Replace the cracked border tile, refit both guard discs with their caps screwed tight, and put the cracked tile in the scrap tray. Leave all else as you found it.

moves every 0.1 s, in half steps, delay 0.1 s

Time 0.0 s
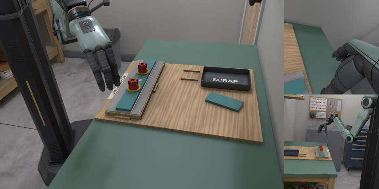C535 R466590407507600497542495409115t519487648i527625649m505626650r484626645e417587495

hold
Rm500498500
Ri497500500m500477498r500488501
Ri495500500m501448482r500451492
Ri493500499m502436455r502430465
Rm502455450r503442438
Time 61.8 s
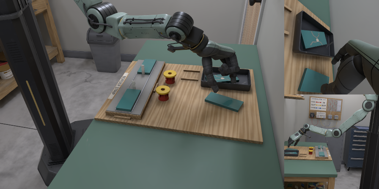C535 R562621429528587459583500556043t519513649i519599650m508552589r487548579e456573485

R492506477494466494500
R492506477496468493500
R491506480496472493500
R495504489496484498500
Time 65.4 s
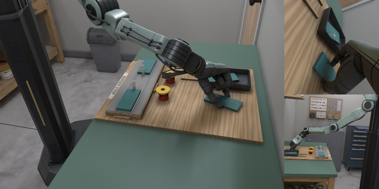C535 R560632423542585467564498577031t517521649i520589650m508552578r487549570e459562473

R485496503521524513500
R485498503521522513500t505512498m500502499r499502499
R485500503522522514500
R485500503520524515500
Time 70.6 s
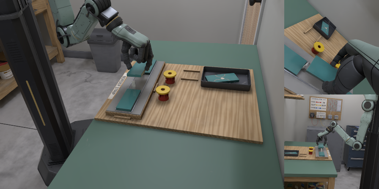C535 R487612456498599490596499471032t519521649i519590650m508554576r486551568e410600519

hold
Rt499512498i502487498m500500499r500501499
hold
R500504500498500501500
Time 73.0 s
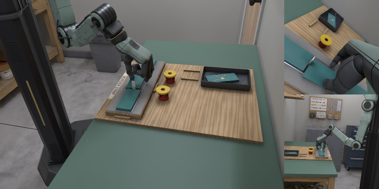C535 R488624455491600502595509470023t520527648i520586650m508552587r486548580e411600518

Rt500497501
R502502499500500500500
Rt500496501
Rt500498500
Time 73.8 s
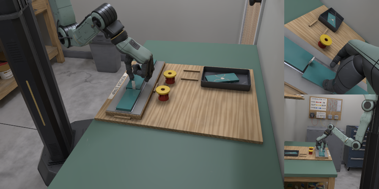C535 R488624455491600502595509470025t519525649i520586650m508552589r486548580e412600517

R498476501499500496500t500492500i500507500
R496468505498498489500t500489500i500510500
R493472507496498483500t500490500i499511500
R490484507497500485500t500493500
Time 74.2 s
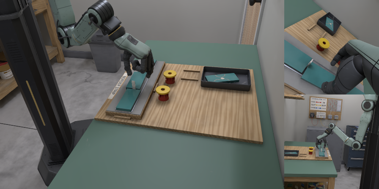C535 R488619456496600501596504471038t519517649i520595650m507552589r486548580e411600518

R495494503497500492500i500504500
hold
hold
hold
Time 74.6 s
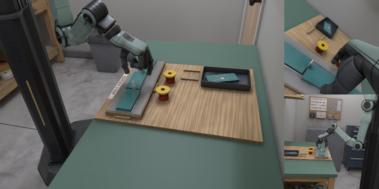C535 R487618456502600499596498471046t519511649i520601650m507552589r486548580e408600521

R494520502501500497500
R489538502501498494500
R491540501499500496500
R500534500
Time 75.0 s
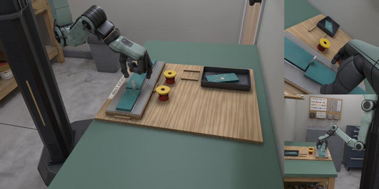C535 R486623457504600499596496472046t519511649i520601650m507552589r486548580e406601523

R506522498
R512508497
R517504496
R517504496t500504500
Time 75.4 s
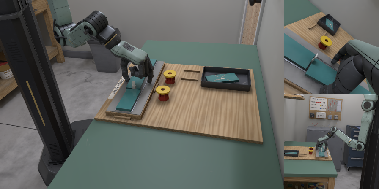C535 R487627456504600499596496471049t519508649i520601650m507552589r486548580e405601524

R511502498
R506498498t500506500
R498486501t500506500
R492472503t500505500
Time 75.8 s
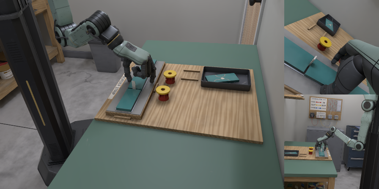C535 R489626456504600499596496471046t519511649i520601650m507552589r486548580e406601523

R489462502502500503500t500502500
R493460500503500508500t500499500
R497474499t500498500
R500492500t500498500
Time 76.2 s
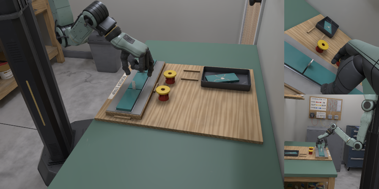C535 R487618456501600500596499471044t520513649i520601650m507552589r486548580e408600520

hold
hold
R515492487492500503500t500502500i500498500
R533486473486500505500t500507500i500493500m500500499r500500498
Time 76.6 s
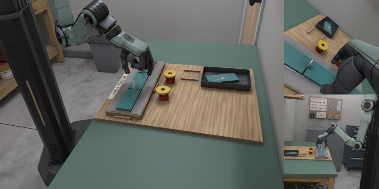C535 R487618456501600499596499471045t520512649i520601650m507552589r486548580e409600520

R544486468480500506500t500502500i500498500m501500500r500500499
R548492463471500507500t500499500r500500501
R548496463468498507500m500500501r500500501
R545500467468498507500
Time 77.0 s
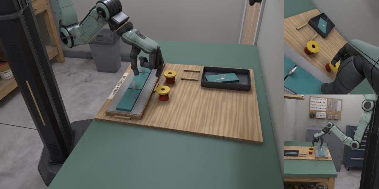C535 R497615447495598482596499471041t520515649i520598650m508552589r486548580e415599515

R544504465468500507500
R544508465471500507500
R539510469475500505500
R533510473481498503500
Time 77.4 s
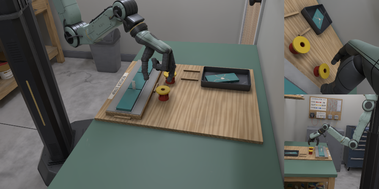C535 R507616439490591461596499472043t520514649i520598650m508552590r486548580e420598514

R517508486489498502500
hold
hold
R500500500499500498500
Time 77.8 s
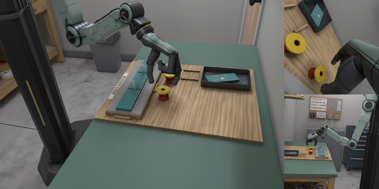C535 R510617436488588455596499473043t520514649i520598650m508552590r486548580e423597513

R500500500
R500504500
R498516501
R497530499
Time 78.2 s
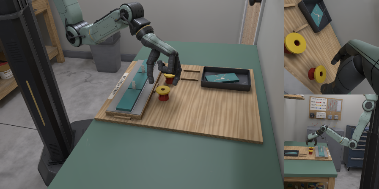C535 R510618435489588454596498473043t520514649i520598650m508552590r486548580e422598513

R497532499499502498500
R498528501
R500520500
R500512500
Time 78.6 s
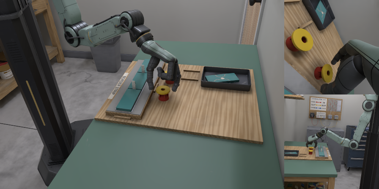C535 R509625436489588454596497472043t520514649i520598650m508552590r486548580e420598515

hold
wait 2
Rt500504500i500496500
Rt500508500i500493500
Rt500511500i500490500
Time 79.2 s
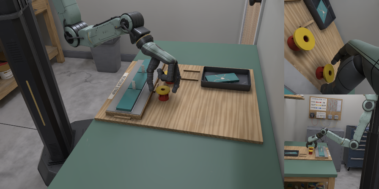C535 R510625435489588454596497472042t520514649i520597650m508552590r486548580e420598515

Rt500504500i500495500
Rt500503500i500495500
Rt500501500i500497500m500500499
Rt500505499i500494499m500500497r500500497
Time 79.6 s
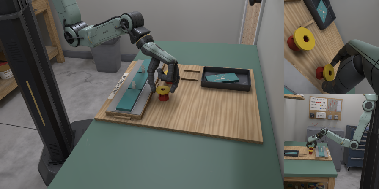C535 R510625435489588454596497472031t519521649i520590650m508552590r486548580e420598515

Rt501510498i501491498m500500496r500500496
R497488499m500500496
R491464501t501511499i501490499m500500496r500500496
R471450507t501510499m500500496
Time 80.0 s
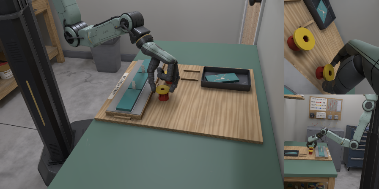C535 R509625435489588454596497472029t519522648i520589649m508552586r486548576e420598515

R441452516m500500496r500500497
R416466523m500500496r500501497
R407482524
R417498520m500500496r500501497
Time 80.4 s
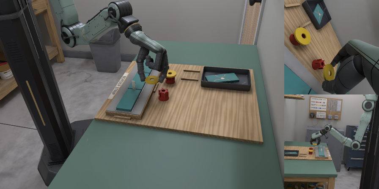C535 R498615439490588454596497472029t520523648i519589650m508552581r486549572e413600519

R435508515
R461510510m500501498r500501497
R483506504
Rm500502499r500502499
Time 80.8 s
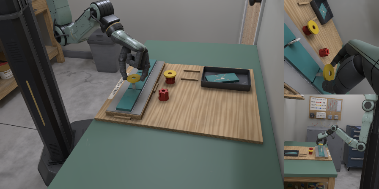C535 R483615442490588454596497472029t520523648i519589650m508553577r486550569e404601527

hold
hold
R501504502501500502500
R501508502
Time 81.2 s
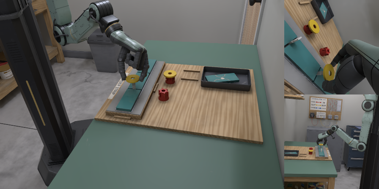C535 R483615442489588454596497472030t520523648i519589650m508554576r486552568e403601527

R502512499
R500516500
R498524501
R500530500
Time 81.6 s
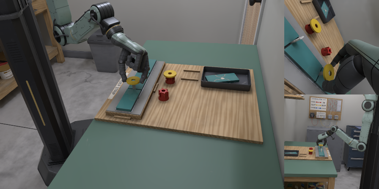C535 R483618442489588454596498472030t520523648i519589650m508554576r486552568e403601527

R500530500
R500526500
R500520500
R500512500
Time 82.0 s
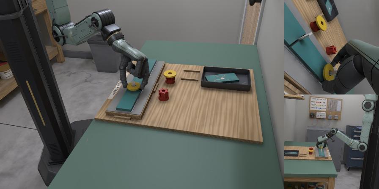C535 R483624442489588454596498472030t520523648i519589650m508554576r486552568e401601529

R498506501
hold
hold
R499502498503500501500t500507499i501492499
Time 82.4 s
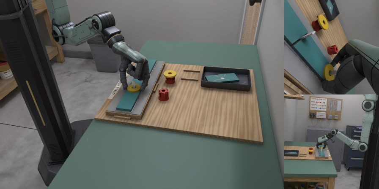C535 R483626442489588454596498472030t519523648i519589650m508554576r486552568e401601530

Rt500502500i500497500
R500502500502500499500t500499500i500501500
R500502500
Rt500499500i500501500
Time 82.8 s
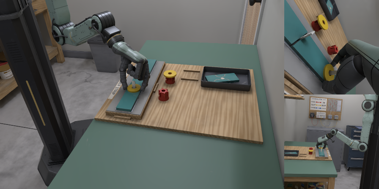C535 R483626442489589455596498472032t519521649i519590650m508554576r486552568e401601529

Ri500501500
Rt500497500i500503500
R500496500t501493500i501507500m500499504r500499503
R500480500t501492500i501508500m500498508r500499506
R504462502t500495500i500505500m500498509r500499506
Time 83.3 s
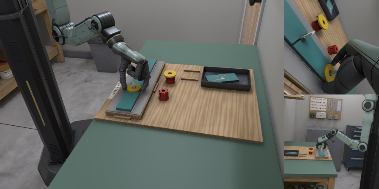C535 R483626442489589456596498472037t519518649i519594650m508554577r486551569e401601529

R523456513t500499500m500499508r500499506
R544458526m500500506r500498505
R563470537r500498505
R575484543
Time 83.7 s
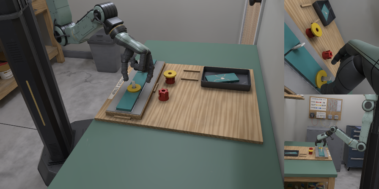C535 R488617445489589455596497472043t520513649i519599650m508552588r486549577e405601526

R579494546498500501500
R579500546
R577504547
R573508545
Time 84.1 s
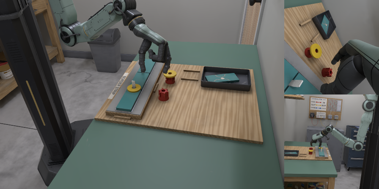C535 R505615455488588455596498472043t520514649i519599650m508552589r486548580e413600523

R560508535
R540508524
R519506511
R505500504
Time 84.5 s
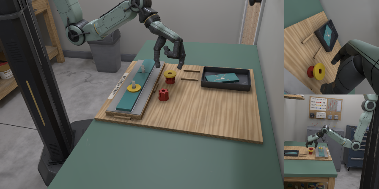C535 R518617463488588455596498472043t520514649i519599650m508552589r486548580e421599522

hold
hold
R499518498500498500500
R499534498
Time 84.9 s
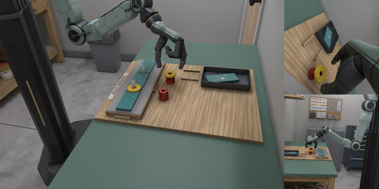C535 R519617463489588455596498472043t520514649i519599650m508552589r486548580e421599522

R497534499
R498526501
R498520501
R498512501
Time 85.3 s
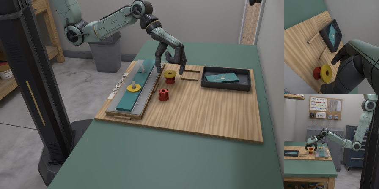C535 R519624463489588455596498473043t520514649i519599650m508552589r486548580e419599522

R500504500
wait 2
R500500500
Rt499502500i500499500
Rt499505500i500495500
Rt500509500i500492500
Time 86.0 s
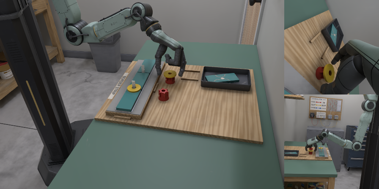C535 R519626463489588455596498473043t520514649i519599650m508552589r486548580e418599523

Rt500510500i500490500
Rt501503500i501497500
Rt500506499i501493499m500500498r500501497
Rt501509498i501490498m500500496r500500496
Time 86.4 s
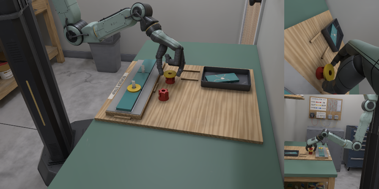C535 R519626463489588455596498473031t519522649i519591650m508552589r486548580e418599523

hold
R498496501t501510499i501490499m500500496r500500497
R494476502m500500496r500500497
R484454506m500500496r500500497
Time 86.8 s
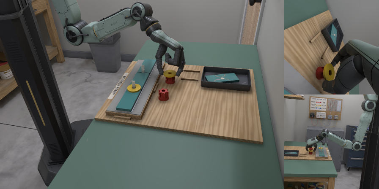C535 R518625463489588455596498473029t520523648i520589650m508552585r486548575e418599523

R456450513m500500496r500501497
R426458523m500500496r500501497
R410474527
R408490528m500501497r500501497
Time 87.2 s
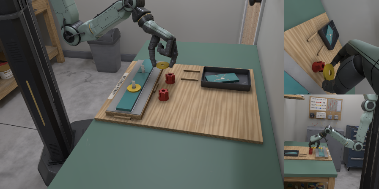C535 R509615466490588454596497473029t520523649i520589650m508552579r486549571e412600525

R426504523
R448512516
R472510509m500501499r500502498
hold
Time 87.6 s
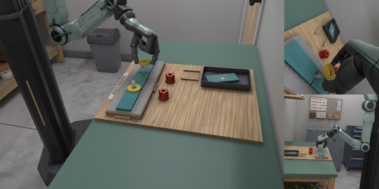C535 R493615471490588454596497473029t520523649i520589650m508553576r486550569e397601531

R500500500
hold
R500502500
R499506498
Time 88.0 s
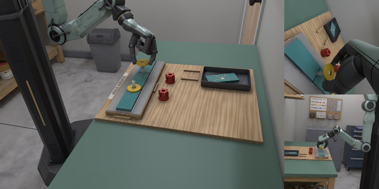C535 R492615472489588455596498473030t520523649i520589650m508554576r486552567e396601531

R497510499501500502500
R498514501
R500516500
R500522500
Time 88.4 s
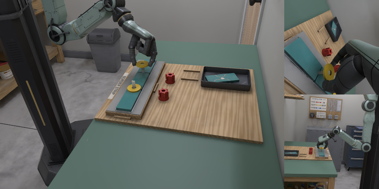C535 R491617472488589455596499473030t520523649i520589650m508554576r486552567e396601531

R500530500
R500530500
R500526500
R500520500
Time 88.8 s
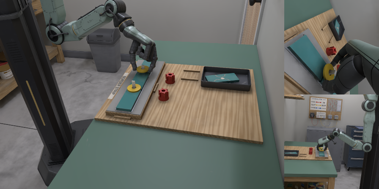C535 R492623472488589455596499473030t520523649i520589650m508554576r486552567e393601532

R500512500
R498506501
hold
hold
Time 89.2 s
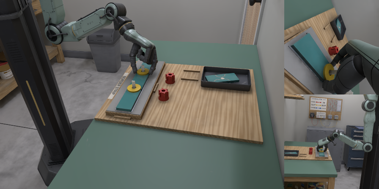C535 R491626472488588455596499473029t519523649i519589650m508554576r486552567e392600533

R500504500503500501500t501507499i501493499
Rt500502500i500498500
Rt500499500i500501500
hold
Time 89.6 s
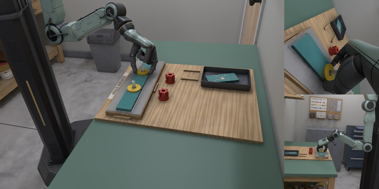C535 R492626472488589456596499473030t518523649i519590650m508554576r486552567e393601533

Ri500501500
R499502498t501499500
Rt501497500i501503500
R500498500t501496500i501504500
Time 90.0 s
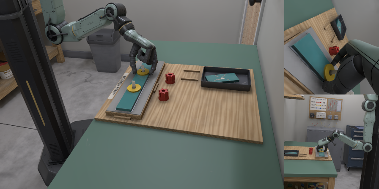C535 R491626472488589456596499473033t518521649i519592650m508554576r486552567e393601533

R500480500t500496500
R502460499502498499500t500498500i500501500m500499505r500498504
R507450496507494500500m500498509r500498506
R513454494514488500500m500498509r500499506
